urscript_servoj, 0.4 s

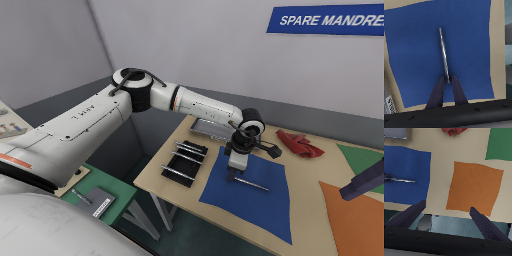R joints 114 62 -98 110 -75 99 -132, 411 -299 1030, 0 0 -100, 0 -100 0, 128. L joints 96 12 -106 88 -84 75 -14, 452 10 866, 0 0 -100, -100 -3 0, 21. Torso joints 350. Base. Head 25 40. Camera 147 36 1329, 69 32 -64, 42 -91 0
servoj([1.9866, 1.0877, -1.7063, 1.9210, -1.3092, 1.7232, -2.3008]) # right
rq_move(0) # right
servoj([1.6719, 0.2055, -1.8586, 1.5402, -1.4616, 1.3061, -0.2380]) # left
rq_move(214) # left
set_torso([0.350])
set_base([0.000, 0.000, 0.0000])
set_head([0.4355, 0.6973])

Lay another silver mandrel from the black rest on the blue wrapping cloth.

servoj([1.9874, 1.0868, -1.7059, 1.9224, -1.3087, 1.7237, -2.2985]) # right
servoj([1.7195, 0.2539, -1.8313, 1.5983, -1.4313, 1.3434, -0.2341]) # left
rq_move(221) # left
set_base([0.000, 0.000, 0.0003])
